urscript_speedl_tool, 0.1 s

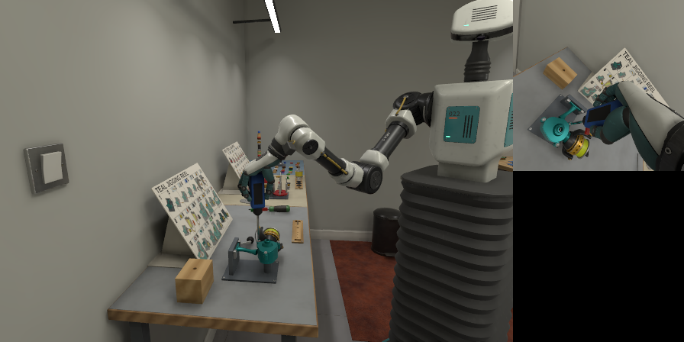R -3 259 841, -1 99 11, -100 -2 5, 36, tips 9 21 124, 23 70 125, 5 74 125, -13 77 121, -29 68 109. Base. Camera 1300, 0 21 98, 100 2 0

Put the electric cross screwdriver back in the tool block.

speedl(in_tool([-0.006, -0.004, -0.017, -0.07, -0.01, -0.38]), a=5)
rq_move(201)
set_thumb([0.000, 0.000, 0.000])
set_index([0.000, 0.000, 0.000])
set_middle([0.000, 0.000, 0.000])
set_ring([0.000, 0.000, 0.000])
set_little([-0.013, -0.011, 0.001])
set_base([0.000, 0.000, 0.00])
